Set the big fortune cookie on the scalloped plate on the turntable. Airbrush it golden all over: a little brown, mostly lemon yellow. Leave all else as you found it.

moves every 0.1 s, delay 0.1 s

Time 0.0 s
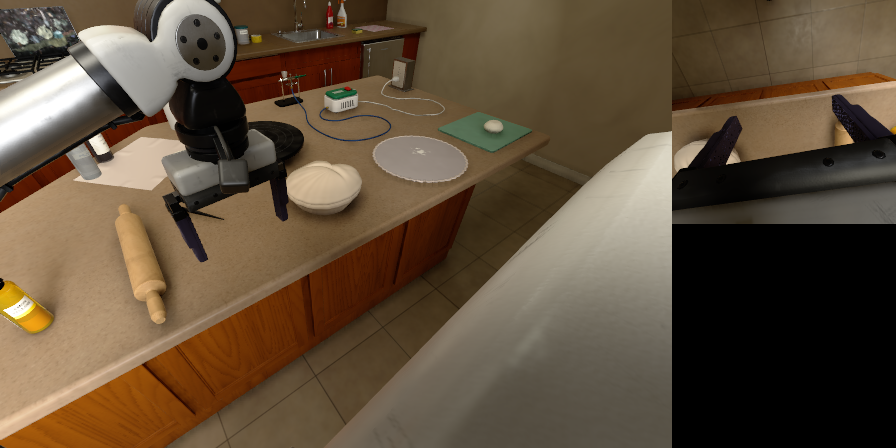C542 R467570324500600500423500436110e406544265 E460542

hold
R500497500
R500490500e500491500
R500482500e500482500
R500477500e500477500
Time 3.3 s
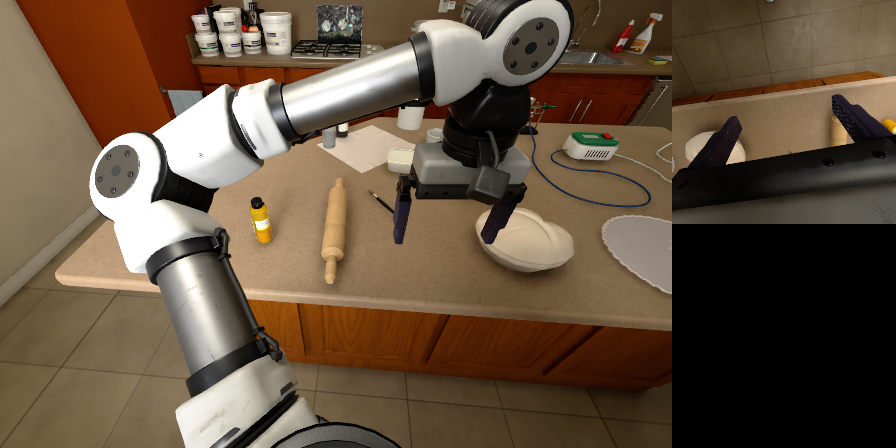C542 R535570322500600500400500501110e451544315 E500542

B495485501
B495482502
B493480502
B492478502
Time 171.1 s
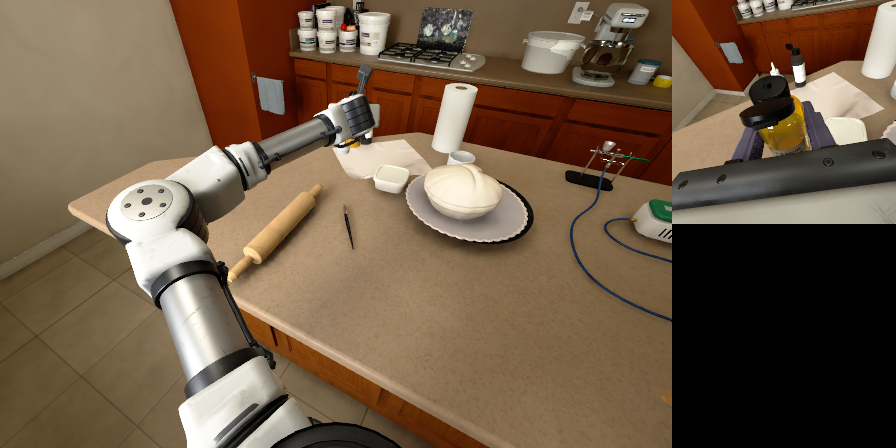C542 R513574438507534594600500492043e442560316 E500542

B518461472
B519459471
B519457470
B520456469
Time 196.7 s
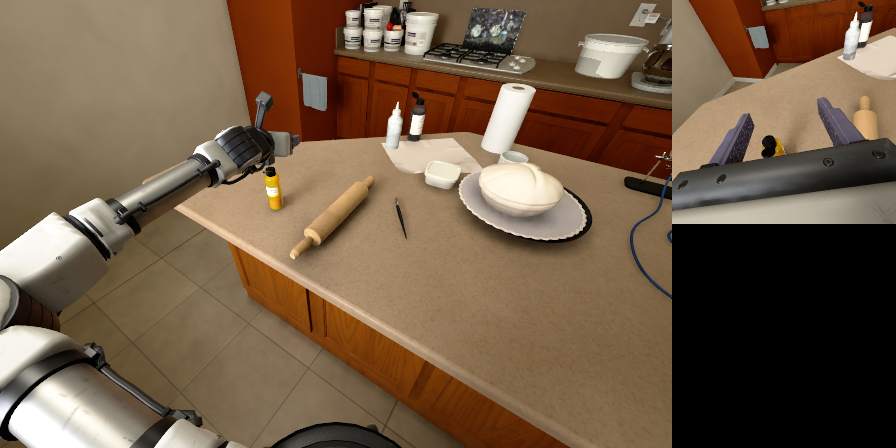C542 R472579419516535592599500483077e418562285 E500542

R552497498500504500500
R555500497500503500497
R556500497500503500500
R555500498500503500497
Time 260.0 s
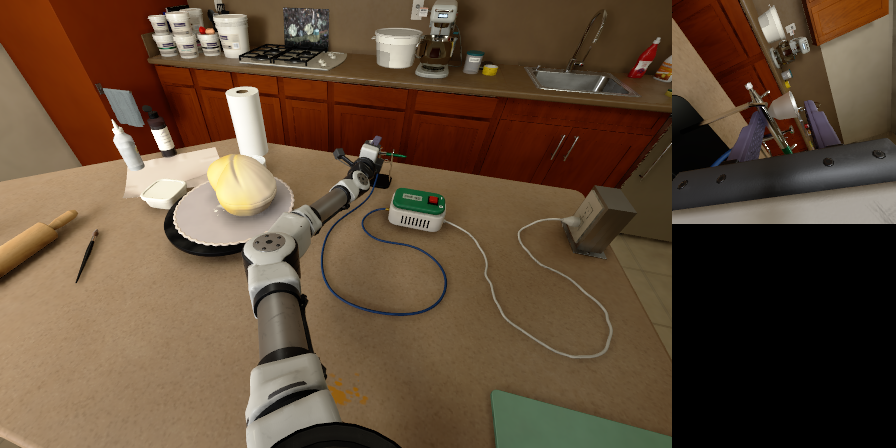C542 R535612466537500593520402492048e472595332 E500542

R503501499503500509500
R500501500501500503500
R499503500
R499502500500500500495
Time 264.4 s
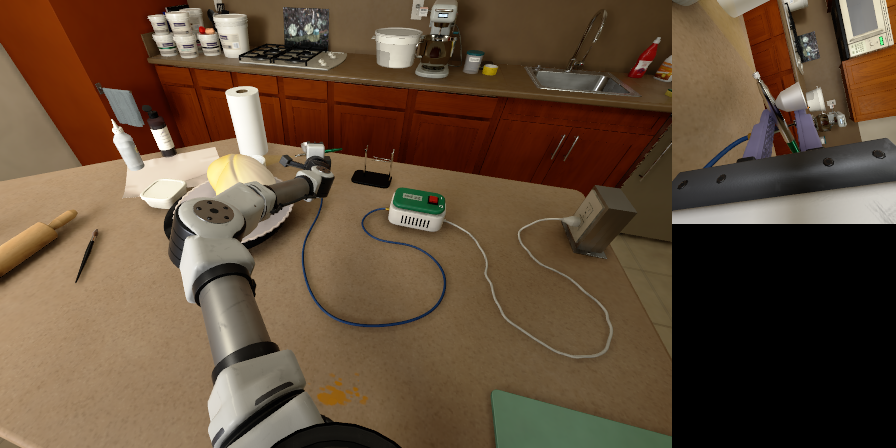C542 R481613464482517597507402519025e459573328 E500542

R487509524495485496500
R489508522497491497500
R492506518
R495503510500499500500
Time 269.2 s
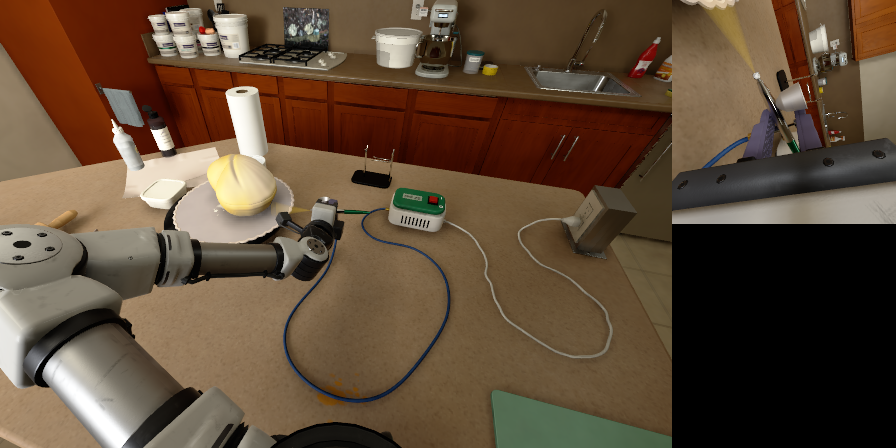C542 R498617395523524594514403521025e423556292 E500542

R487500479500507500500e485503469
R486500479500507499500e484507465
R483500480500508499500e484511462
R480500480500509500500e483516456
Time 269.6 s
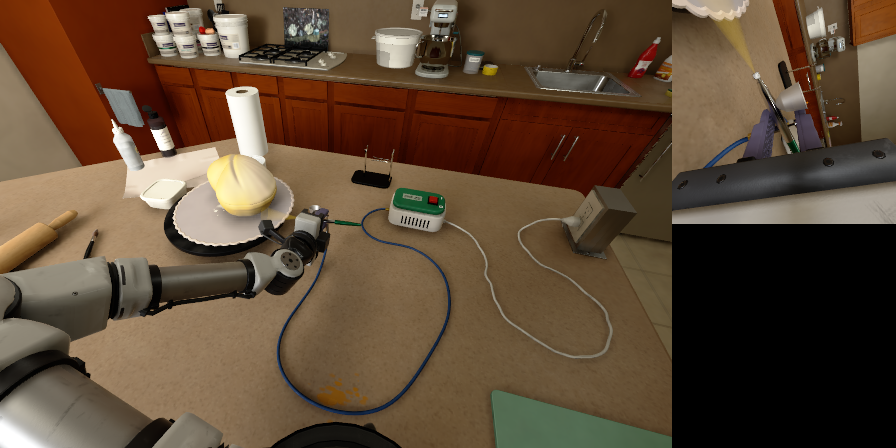C542 R492617385534524591516403520025e414558274 E500542

R478498479500508500500e484521452
R479495475500507499500e487522448
R482489470499506497500e492516447
R486482463498504496500e497505443
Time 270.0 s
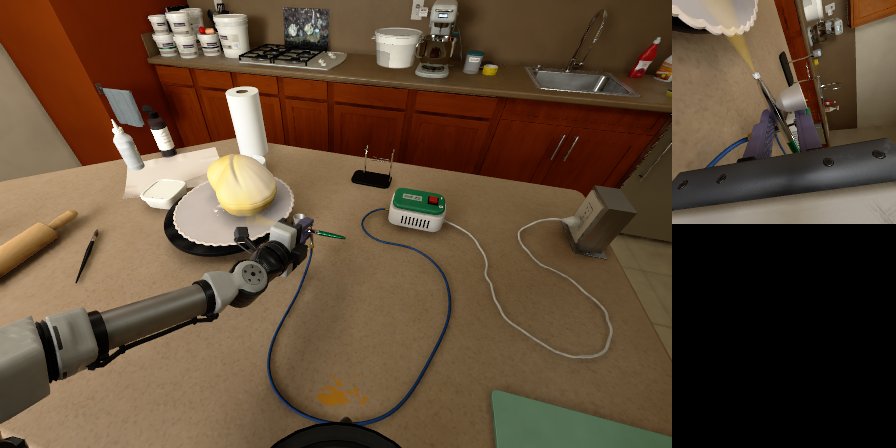C542 R483616375544524586518403518025e409565252 E500542

R492480465497501495500e501498451
R497488480498500497500e502498473
Re500500492
hold
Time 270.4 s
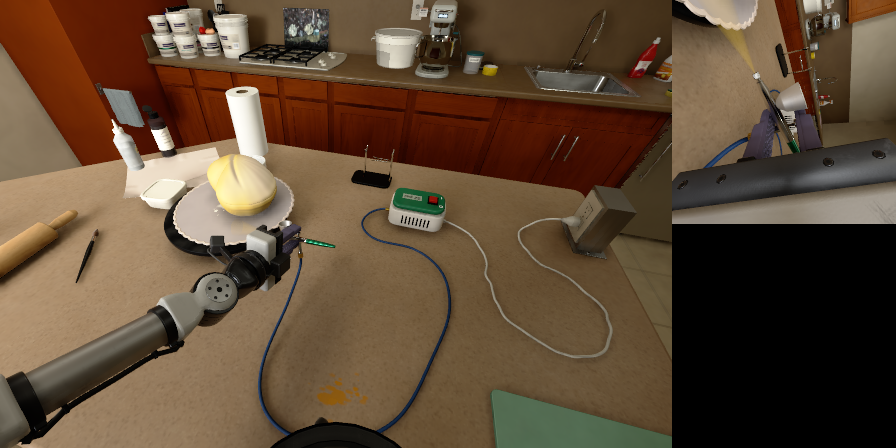C542 R479609364547525585513403521025e409564240 E500542

hold
R511490515499500497500
R523481531497500495500
R529481539497498496500
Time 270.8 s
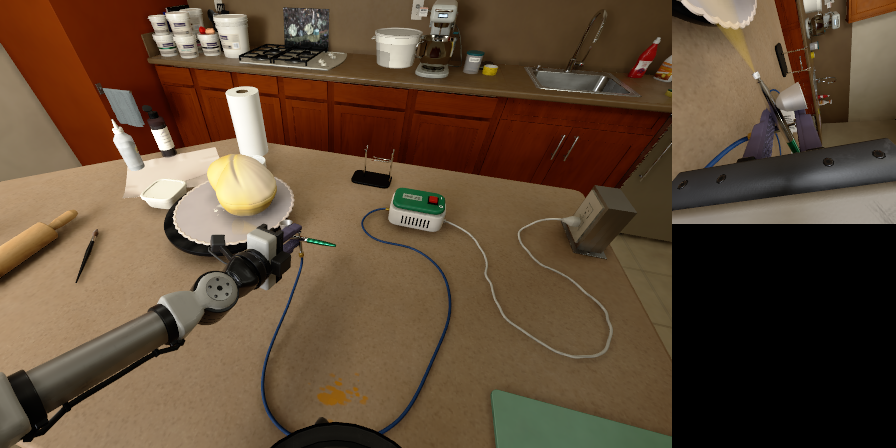C542 R483607369548524584510403522025e410560249 E500542

R529486538498494497500e518458560
R528491538499490498500e524462563
R527496540500487499500e525477563
R524499543500485500500e522497560
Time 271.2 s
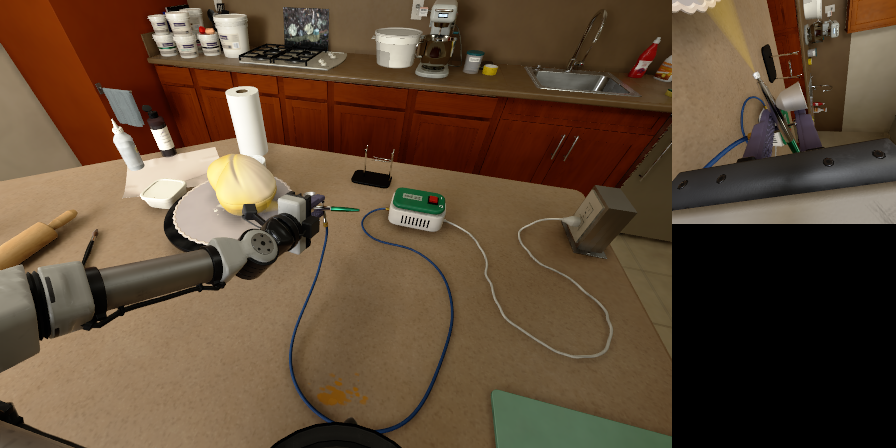C542 R495601385540525588504403525025e418546275 E500542

R519501545500484501500e519513556
R514501546499485501500e521516552
R509501547499485500500e527510549
R504500549500485500500e531504545
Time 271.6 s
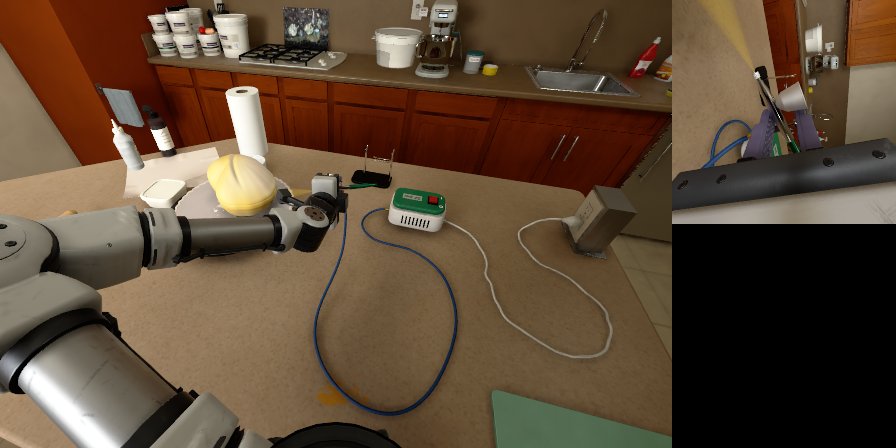C542 R503602404521525595499403526025e428551297 E500542

R500500550500484500500e533504542
R496500550500484500500e533506538
R493500549500484500500e533508534
R488500548500484500500e533510531
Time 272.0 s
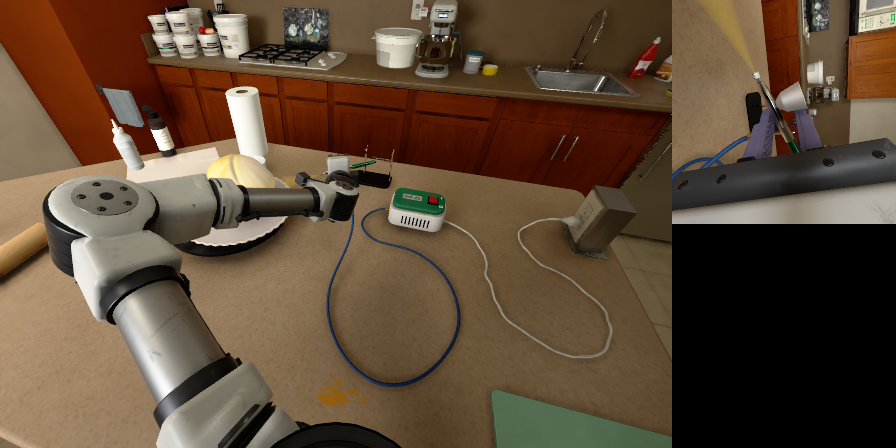C542 R503602426499525597493403525025e442553314 E500542

R484499548500484500500e533513529
R480500547499484500500e533514526
R476500545499484500500e535515525
R473500543500484500500e535518523
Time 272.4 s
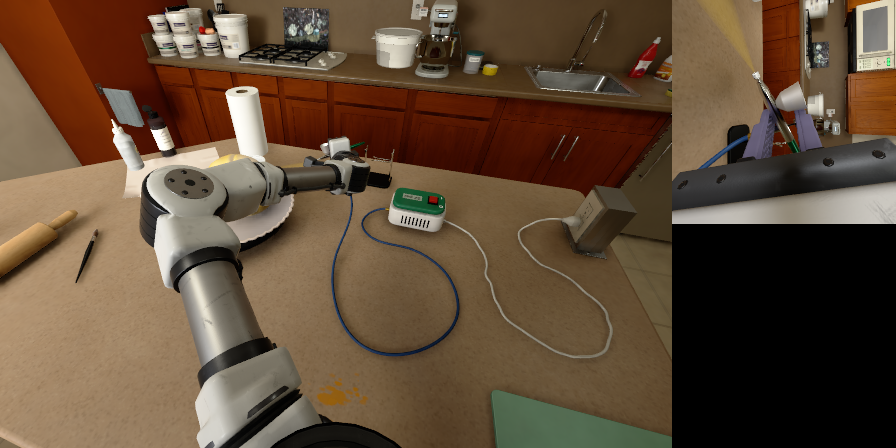C542 R497602447477526594488404523025e457559325 E500542

R471500541500485500500e537520522
R470502536500486500500e537521519
R471501531500488500500
R474500522500491500500
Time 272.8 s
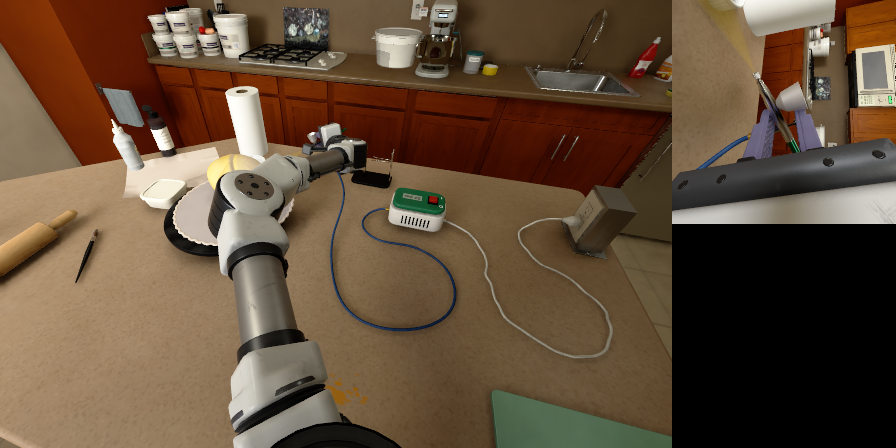C542 R486602464458526587483404520025e473568333 E500542

R476499516501495500500
R477493515502499498500
R476486518503502495500
R477477521505506493500
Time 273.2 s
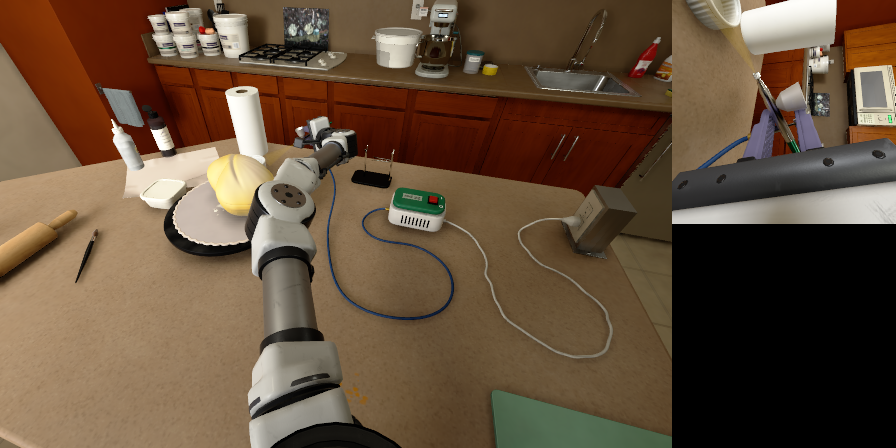C542 R477601471453525584481404518025e478572335 E500542

R478473521506509491500
R485480513505507494500
R494492505
hold
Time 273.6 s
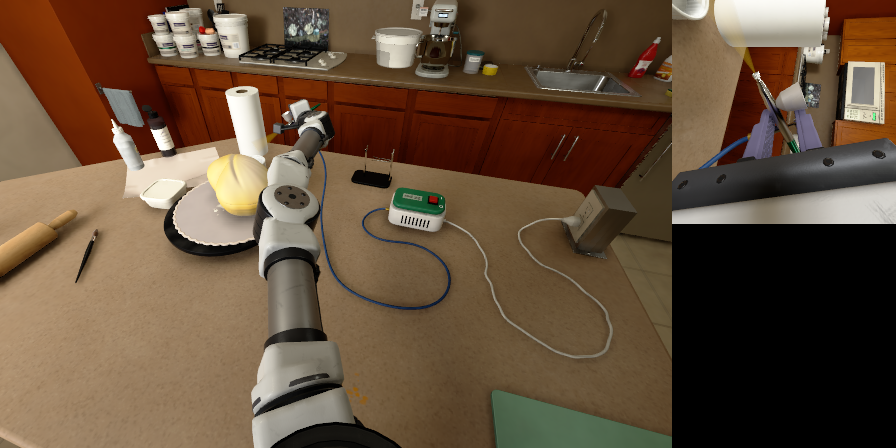C542 R469591479464524590472405514025e479573336 E500542

hold
hold
R503491486501496497500
R506483473503492494500e464471486
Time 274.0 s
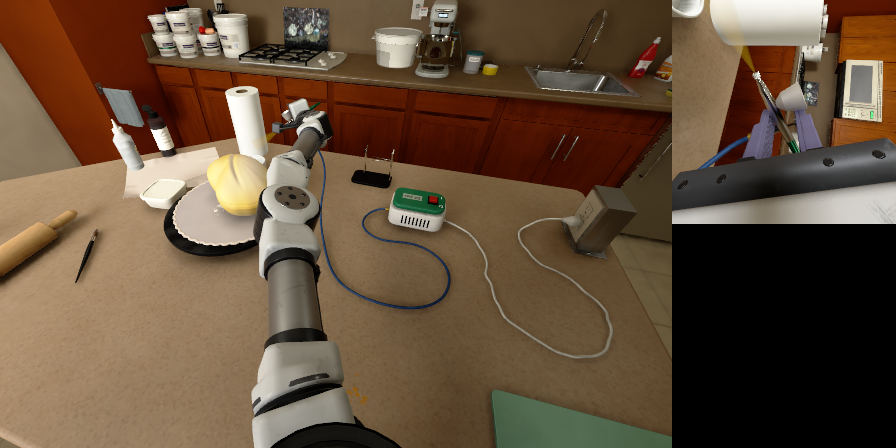C542 R469591478464524590472405514025e476571335 E500542

R507477465504491493500
R510479465504492494500
R513485469503496495500
R515492477501502497500
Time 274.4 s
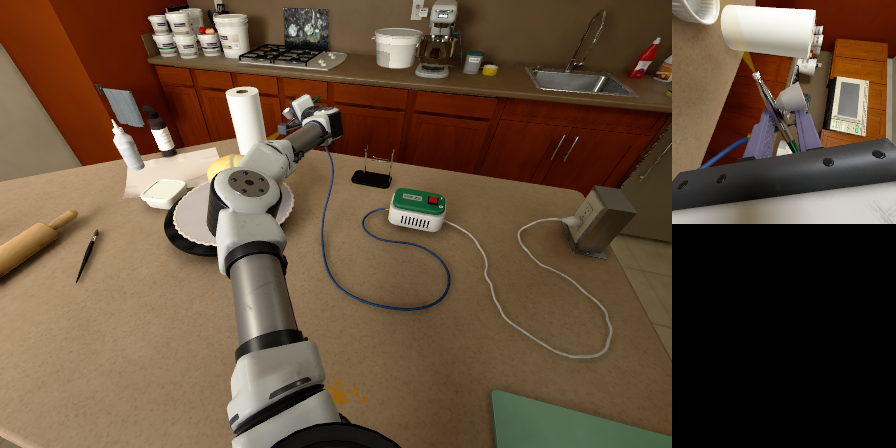C542 R473583464456522587462408504025e463560328 E500542

R515497482500506499500e482487488
R517499483500508500500e483488488
R519499481500510500500e480489486
R521499476500512500500e476489482
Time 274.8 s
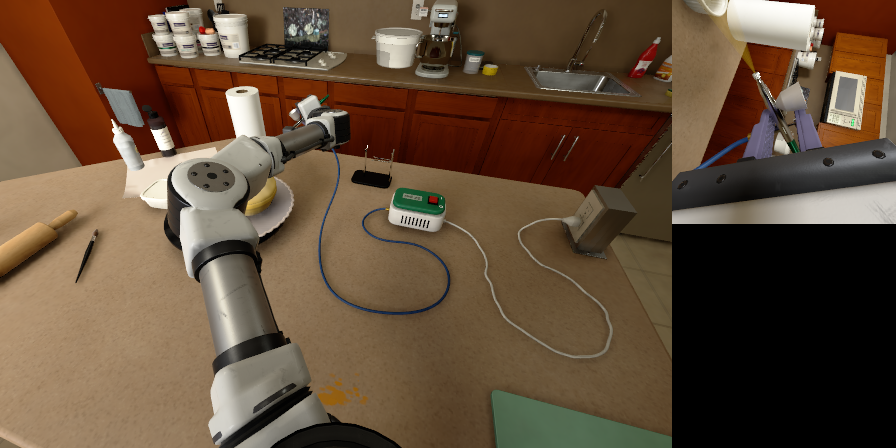C542 R480582456464523591461408507025e454555323 E500542

R521499470500513500500e474488479
R520500466500514500500e471491476
R518500465500514500500e467503475
R515500466500514500500e469505475
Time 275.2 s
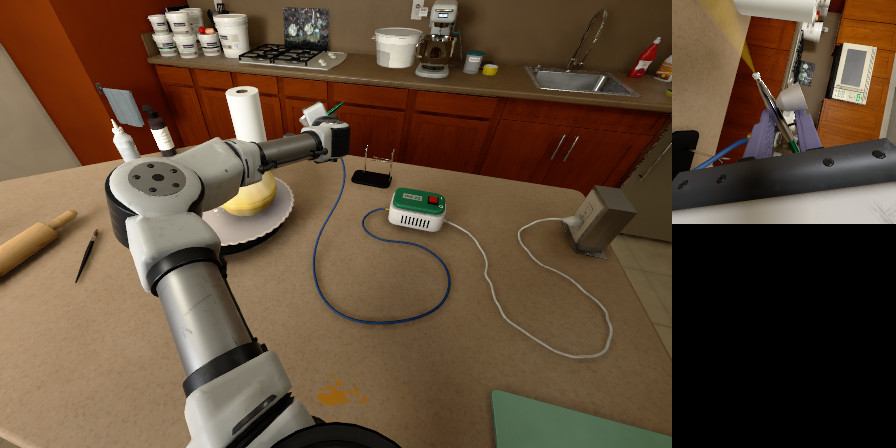C542 R488582442482523596463408515025e442552313 E500542

R512500467500513500500e474500475
R511500468500513500500e477498475
R509500469500512500500
R506500469500512500500
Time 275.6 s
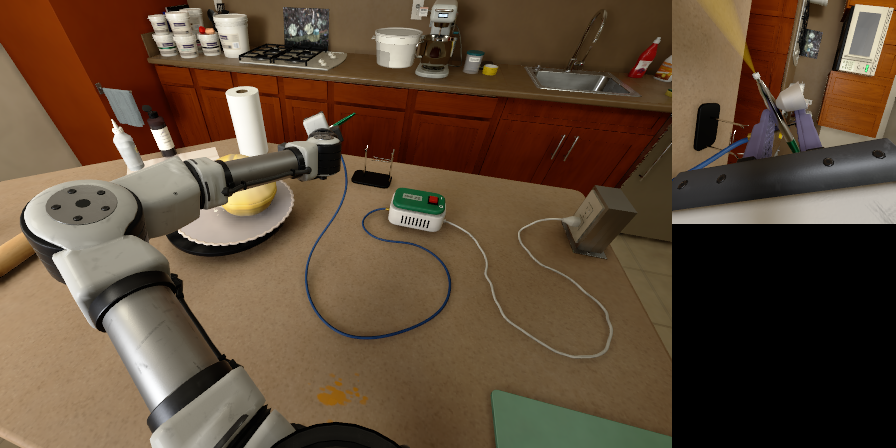C542 R493582428501523597466408522025e431552302 E500542

R504500468500512500500
R502500468500512500500
R501500467500512500500e482496468
R499500467500512500500
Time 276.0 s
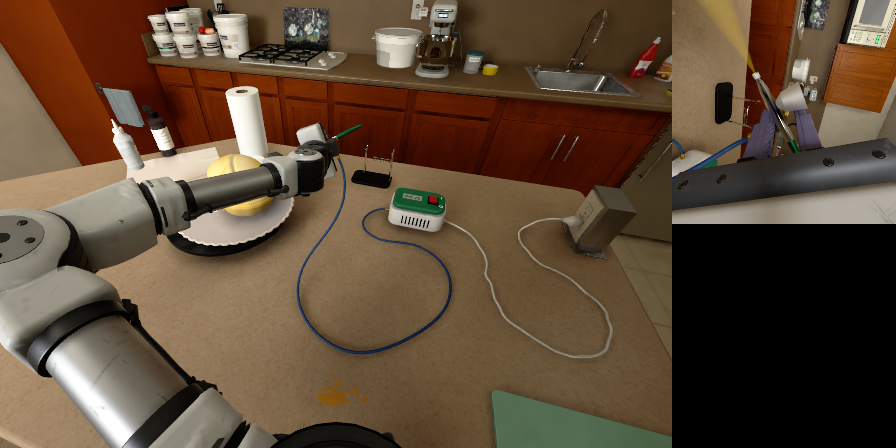C542 R494582414518523596470408527025e423552289 E500542

R496500468500511500500
R493500470500511500500
R491499471500511500500
R490499474500510500500
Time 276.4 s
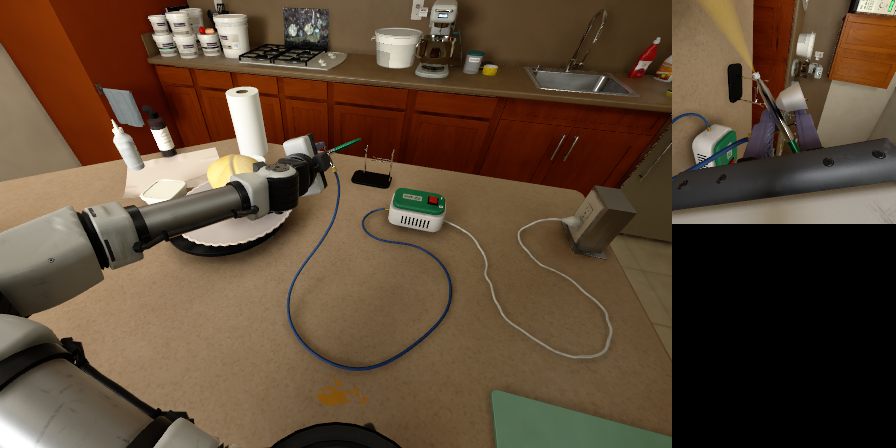C542 R492582401533523592476408531025e416551274 E500542

R489500477500509500500
R489500479500509500500
R488499481500507499500
R487497483500503498500
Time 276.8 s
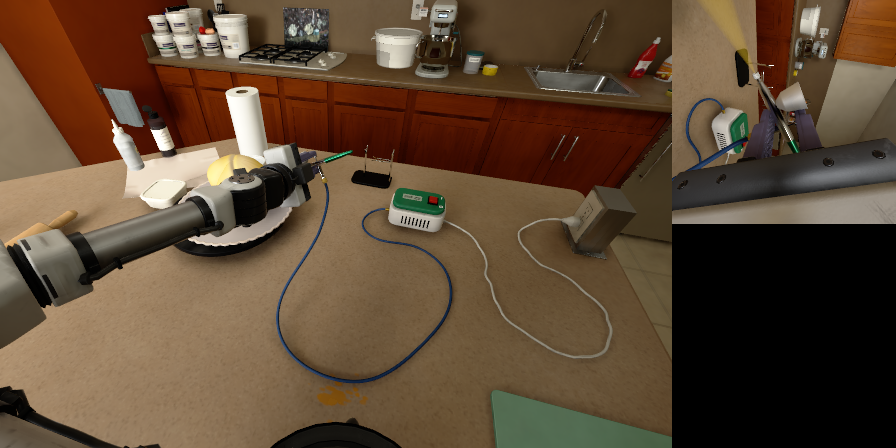C542 R487582391545523586480408534025e414550262 E500542

R486493486500498497500
R484489490500491495500
R483485492500486493500
R483485493500484492500
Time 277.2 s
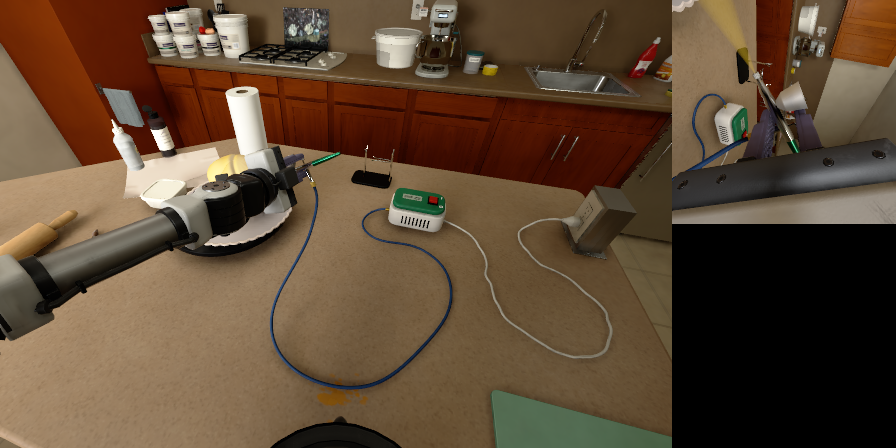C542 R481578385540520590472410533025e412552254 E500542

R485488494500486494500
R492494497
R498498499
hold
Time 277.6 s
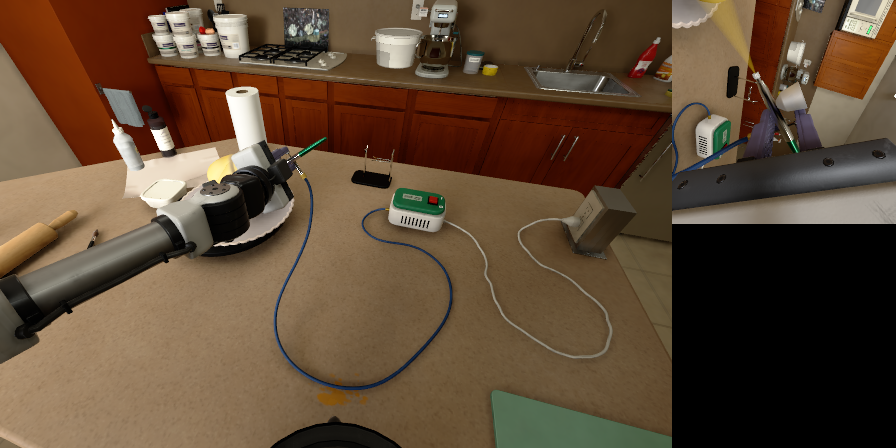C542 R476574384527518595461412528025e412553251 E500542

hold
R496494521500497497500
R493488541501495494500
R492486551501494493500e505503543
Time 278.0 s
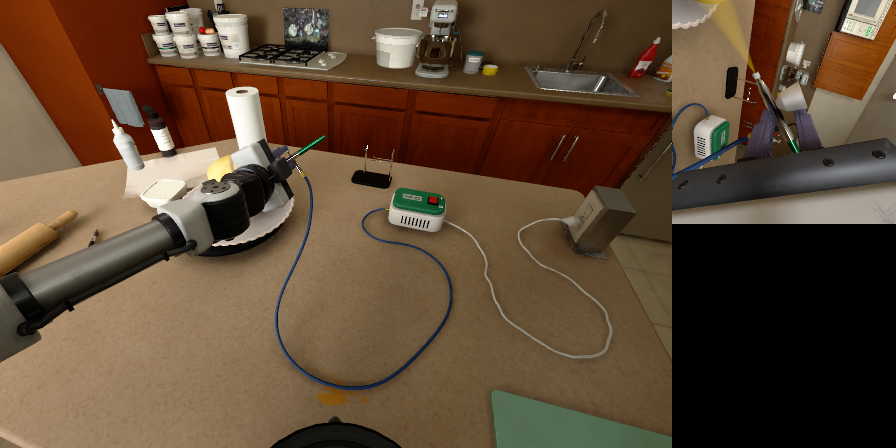C542 R475572390525517595458413526025e412554259 E500542

R492486549502494494500e507503541
R494486542502494495500
R497490534501494496500
R501495523500495497500
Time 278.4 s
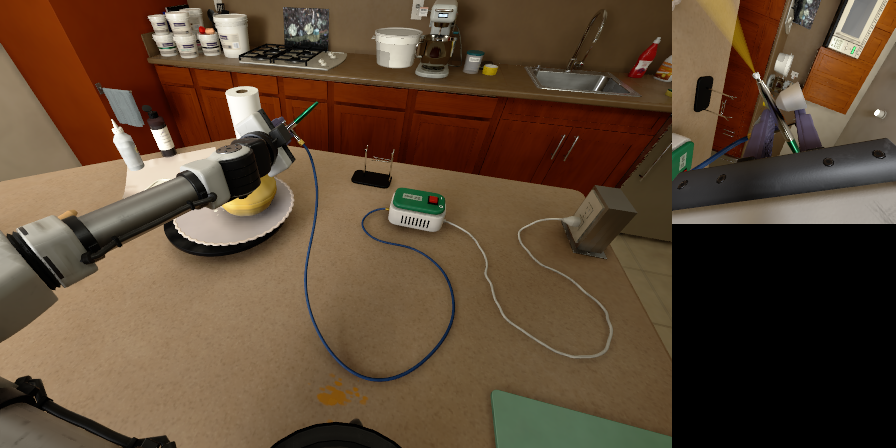C542 R472567409518513597449417521025e415554275 E500542

R504498514500496499500
R506499512500495500500
R507499516500494500500
R505500527500492500500
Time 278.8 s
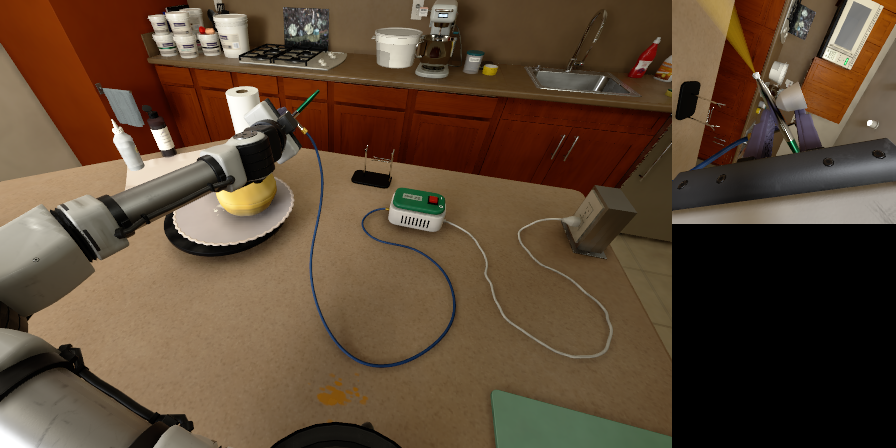C542 R475566416511513599446417517025e418555283 E500542

R500500535500489500500
R495500535500488500500
R490499531500489500500e518501529
R487499524501490500500e514500521
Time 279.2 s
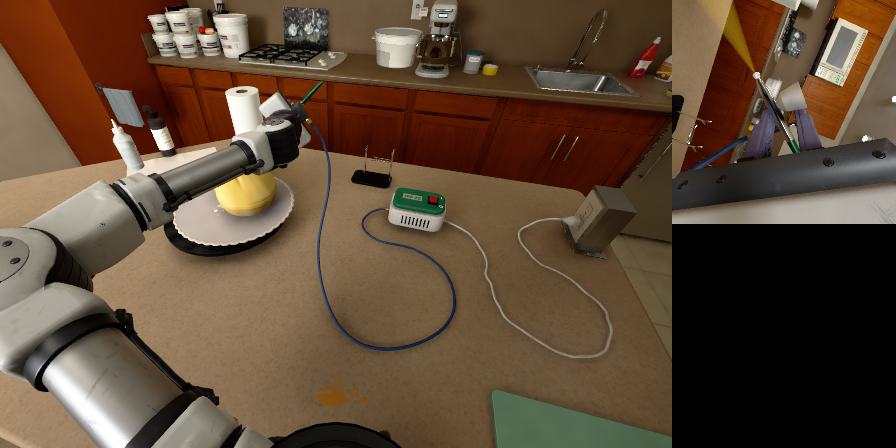C542 R474566430496513599445417509025e426557297 E500542

R486499518501492500500
R486499513500494499500
R487499513500496499500
R490499526500502500500
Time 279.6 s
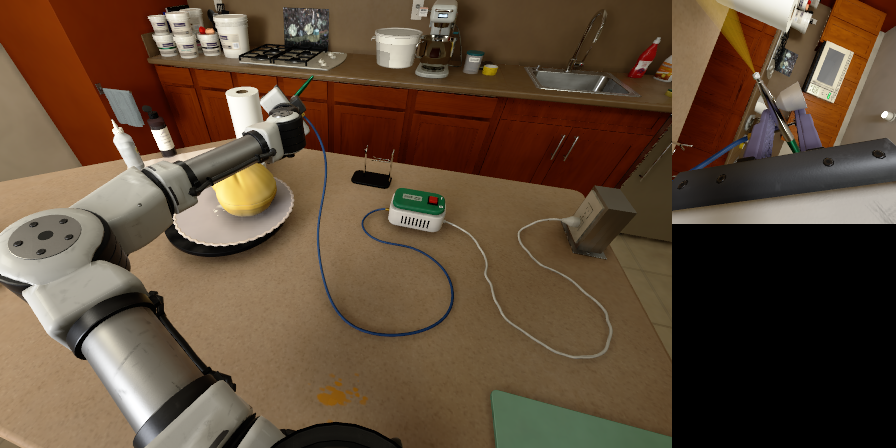C542 R468566438485513598444417502025e429558302 E500542

R494500539500508501500e515504519
R502504537501511503500e515505518
R511508526503511507500e511509514
R522514510504510511500
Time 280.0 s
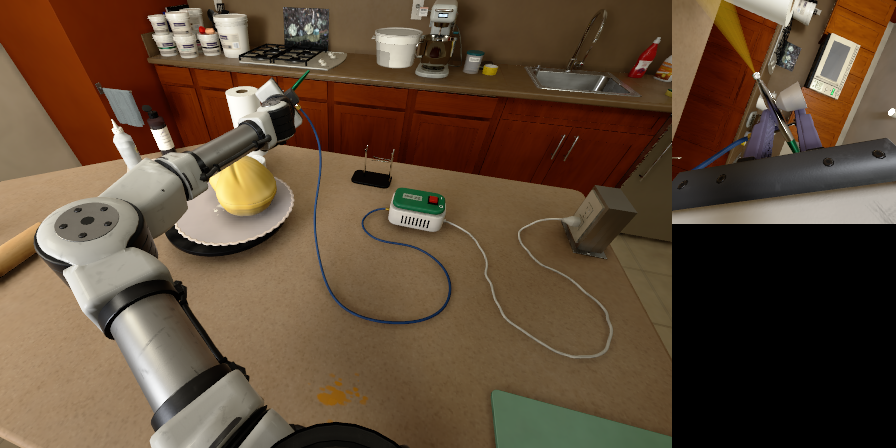C542 R468567452496512599447415508025e435560309 E500542

R531520498504509514500
R535523493505509516500
R535523493505509516500
R535523494505509516500
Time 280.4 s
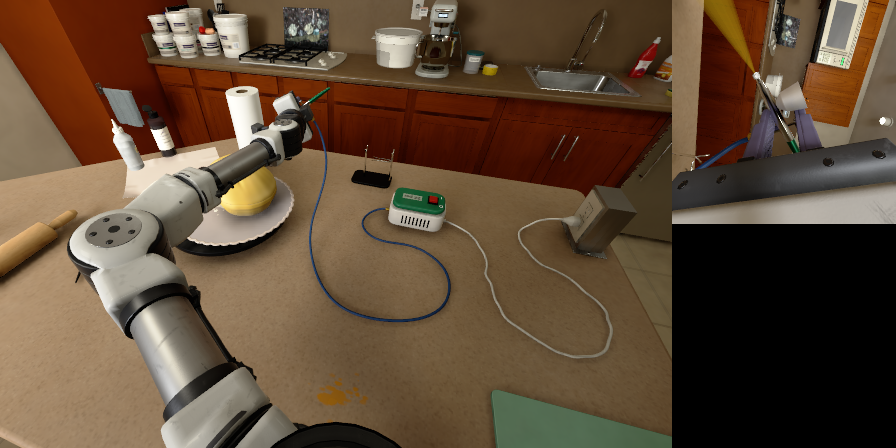C542 R481576451508506600467406508025e435569311 E500542

R535523493505509516500
R535523493505509516500
R535523493505508515500e505517506
R535524493505508515500
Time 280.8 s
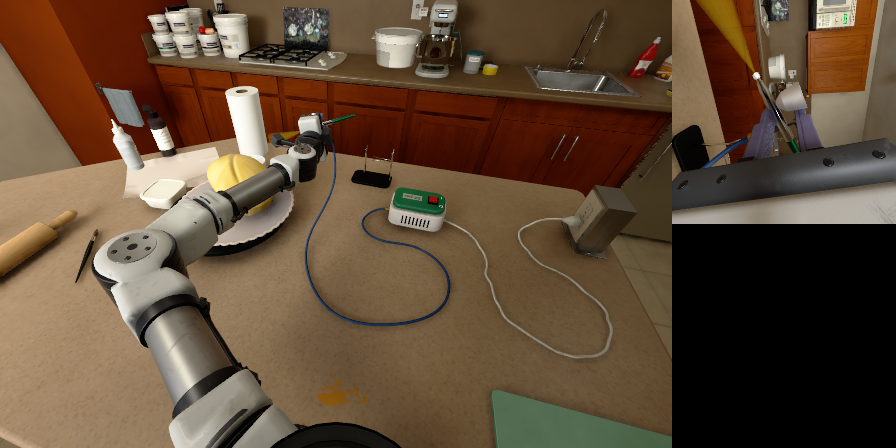C542 R496586448520501598491400503025e436578313 E500542

R536524493505509516500
R535523494505509516500
R534521497505508515500
R530516510503506511500
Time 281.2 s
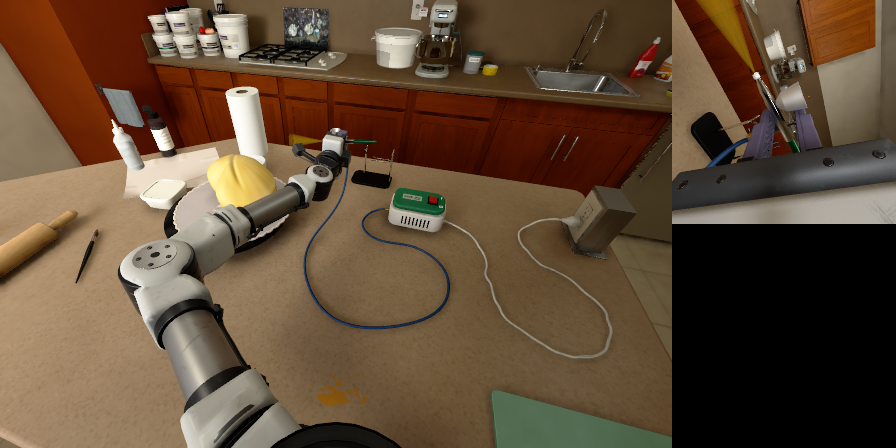C542 R511596445532500595514401495025e440585316 E500542

R526510525502504506500
R522504539
R519501545
R513499537
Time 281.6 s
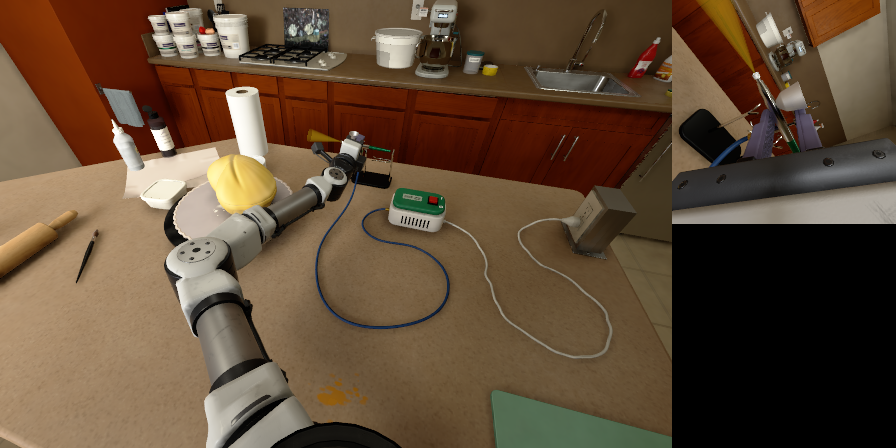C542 R521600454537500593522403491025e450589323 E500542

R508499524
R505499518
R505501516
R505511509
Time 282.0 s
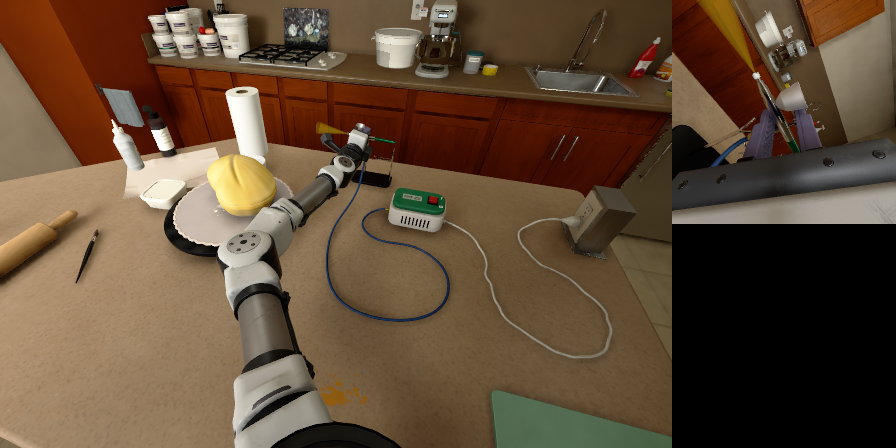C542 R527601467537500593522403491025e467593331 E500542

R506519501
R511517495
R518513492e503504501
R518510493e503500501
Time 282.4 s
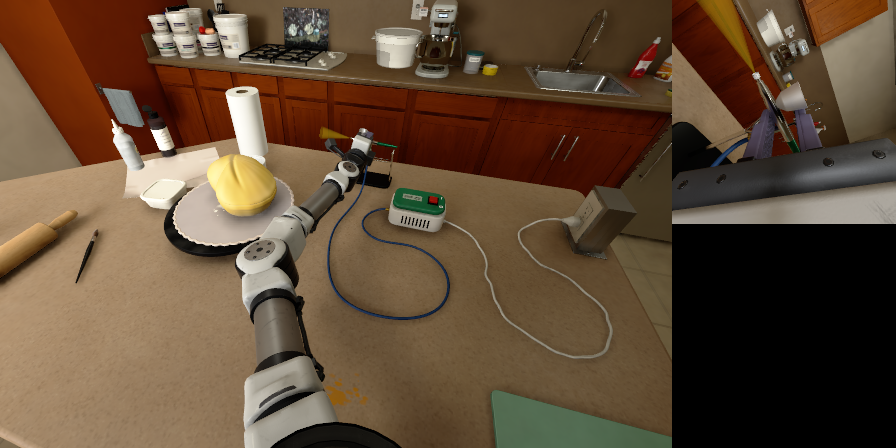C542 R531607467537500593522403491025e470598331 E500542

R513510495500500501500e503503501
R505506498
hold
hold
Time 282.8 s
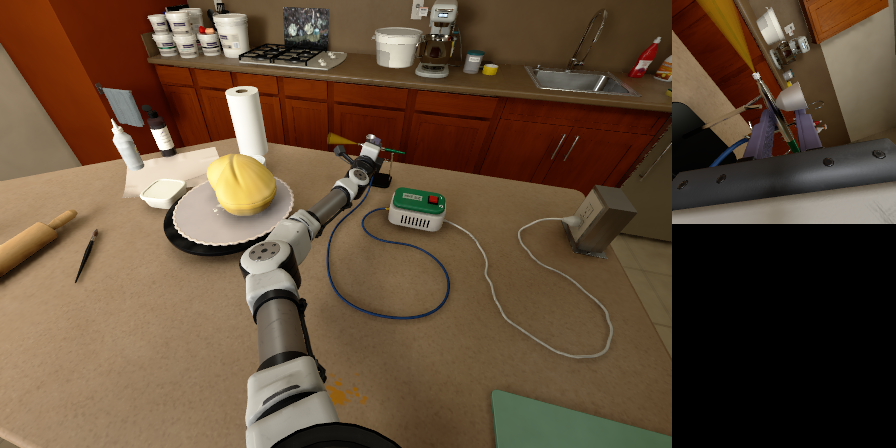C542 R535610465536500593523403491025e471599331 E500542

hold
R500500499
R500502500
R500504500
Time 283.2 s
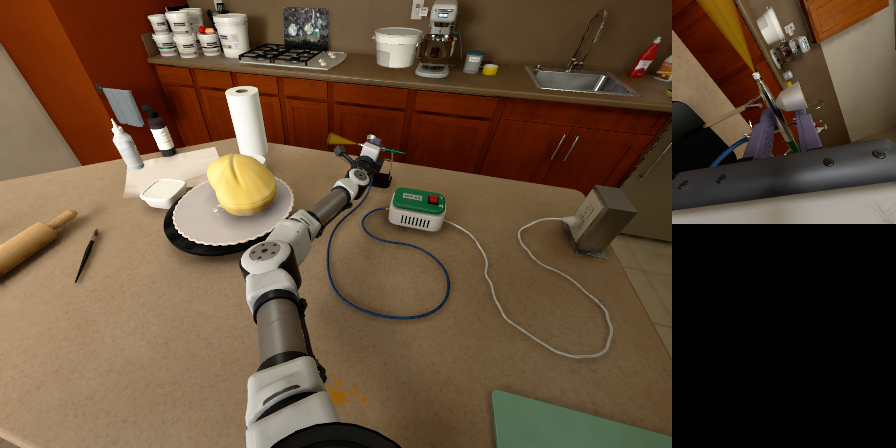C542 R535610465536500593523403491025e471599331 E500542

R500500500500500500500
hold
hold
hold
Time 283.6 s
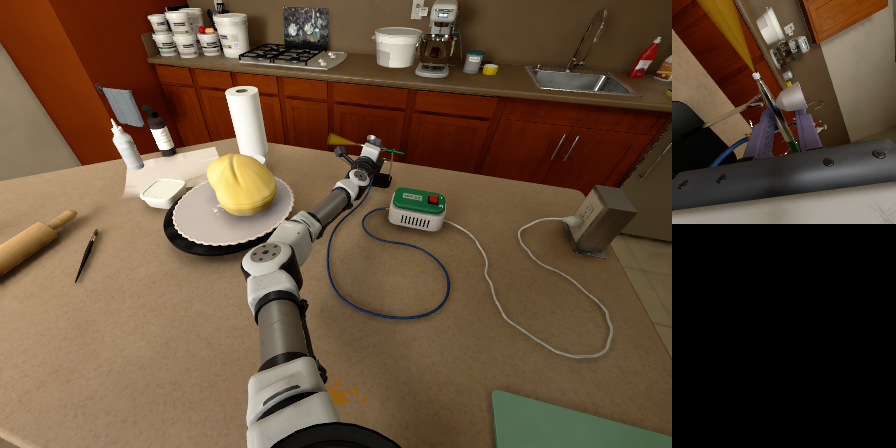C542 R535610466536500593523403490025e471600331 E500542

hold
R500499499
hold
R500499499500500500513
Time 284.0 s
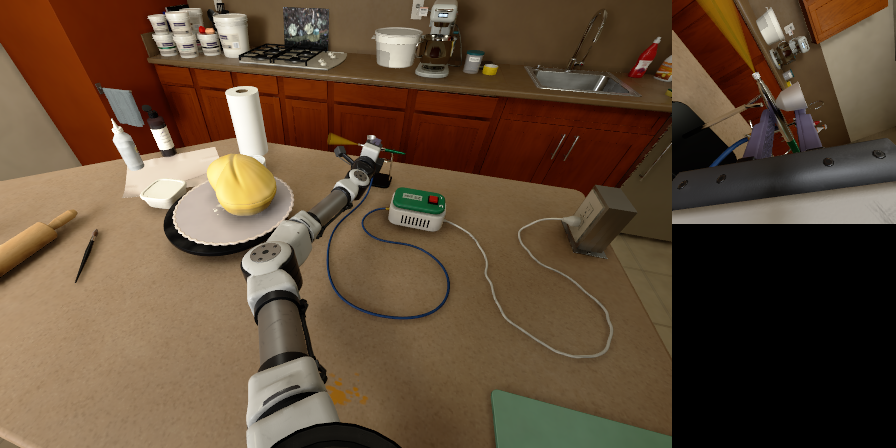C542 R535610465536500593523403490025e471599331 E500542

hold
hold
hold
R500500500
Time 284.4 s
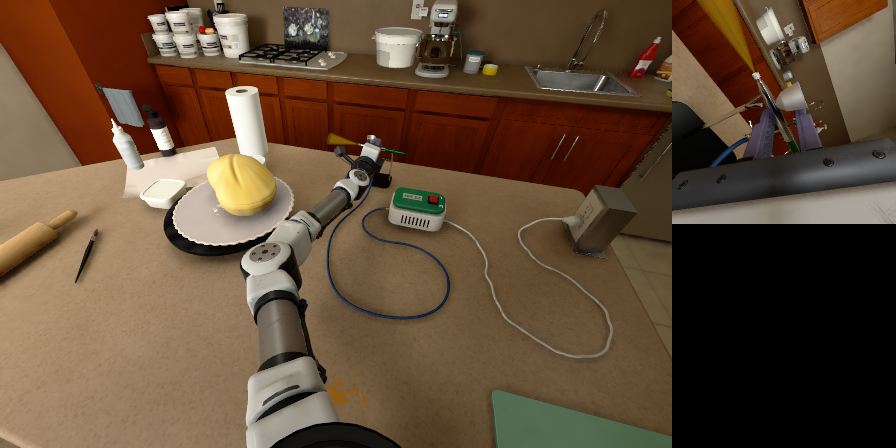C542 R535610465536500593523403490037e471599331 E500542

hold
hold
hold
hold
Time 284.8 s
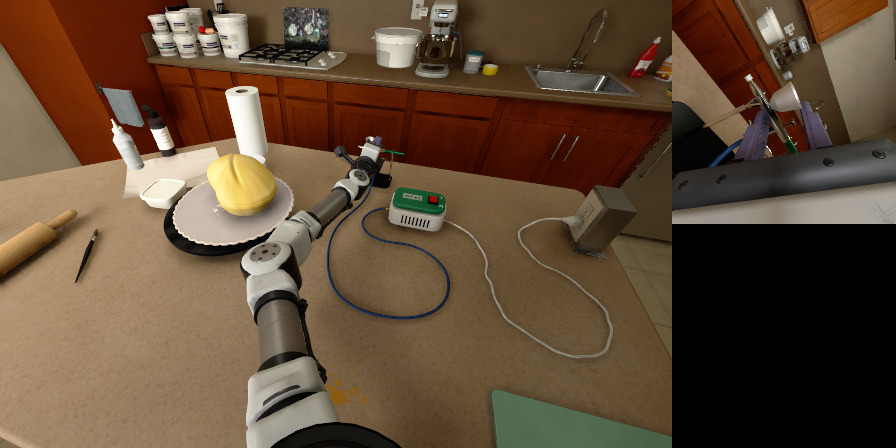C542 R535610465536500593523403491038e471599331 E500542

hold
hold
hold
hold
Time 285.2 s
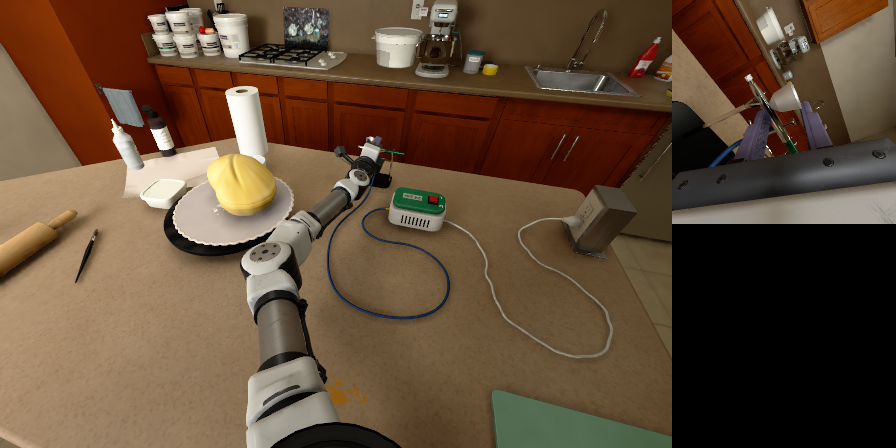C542 R535610465536500593523403491038e471599331 E500542

hold
hold
hold
hold
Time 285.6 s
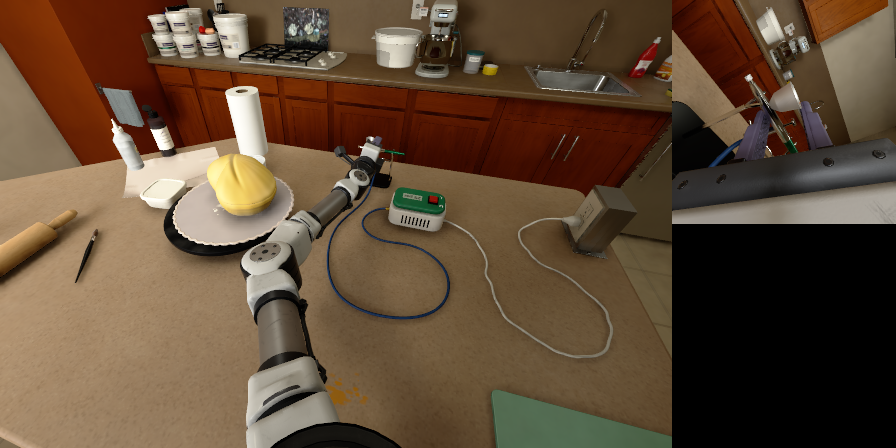C542 R535610465536500593523403491038e471599331 E500542

R500500500499500500510
R501500500
R501500500500501500500
R502501500
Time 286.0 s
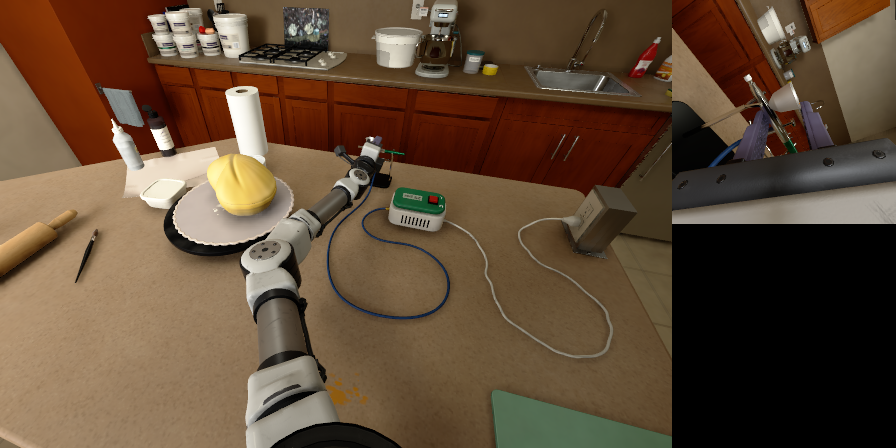C542 R535610466537500593523403491048e471599331 E500542

R502501500500500499500
hold
R499500500498500496500
R497500500497500492500
